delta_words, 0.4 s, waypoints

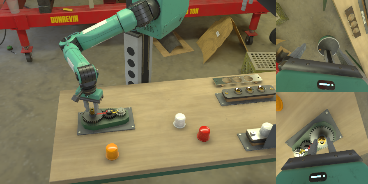R -216 881 914, 0 100 0, -96 0 29, 33. L 625 629 1516, 0 100 0, -60 0 -80, 110. Base. Camera 966, 0 65 76, 100 0 0

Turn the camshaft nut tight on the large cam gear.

R right 0 tipaway 0 close 33 L right 0 tipaway 0 B500500500
